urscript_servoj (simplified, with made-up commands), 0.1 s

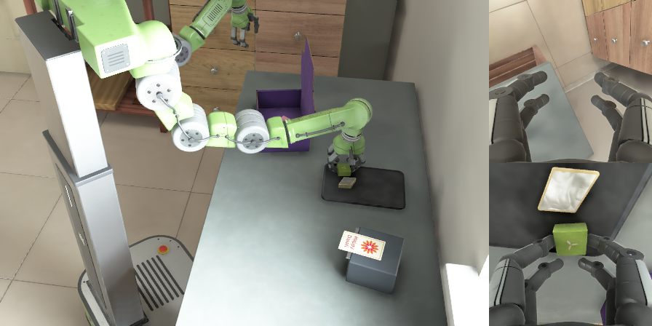R joints 24 24 42 35 152 122 -30, 612 -366 25, 13 20 -97, -84 55 0, 36, tips 18 -25 147, 18 27 147, -18 18 145, -18 -18 145. L joints 8 32 29 63 126 130 -31, 688 310 152, 33 17 -93, 83 42 37, 62, tips 18 39 147, 18 -39 146, -18 -39 146, -18 39 146. Torso joints 687. Base. Camera -381 -1313 1208, 41 63 -66, 84 -55 -1
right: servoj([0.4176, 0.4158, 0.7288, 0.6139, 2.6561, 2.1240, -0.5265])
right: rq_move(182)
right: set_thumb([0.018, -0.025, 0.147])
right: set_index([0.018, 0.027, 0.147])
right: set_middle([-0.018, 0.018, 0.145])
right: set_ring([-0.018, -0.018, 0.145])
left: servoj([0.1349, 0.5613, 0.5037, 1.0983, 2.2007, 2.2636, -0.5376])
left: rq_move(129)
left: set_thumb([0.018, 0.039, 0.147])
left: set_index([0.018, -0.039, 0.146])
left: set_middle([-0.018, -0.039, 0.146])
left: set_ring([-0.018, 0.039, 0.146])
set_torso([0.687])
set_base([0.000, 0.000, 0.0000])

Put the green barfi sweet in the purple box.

right: servoj([0.4172, 0.3749, 0.8068, 0.6303, 2.6103, 2.2042, -0.5615])
right: rq_move(211)
right: set_thumb([0.018, -0.018, 0.145])
right: set_index([0.018, 0.018, 0.145])
left: servoj([0.1354, 0.5600, 0.5051, 1.0993, 2.2002, 2.2653, -0.5389])
left: set_index([0.018, -0.039, 0.147])
left: set_middle([-0.018, -0.039, 0.147])
left: set_ring([-0.018, 0.039, 0.147])
set_base([0.000, 0.000, -0.0001])
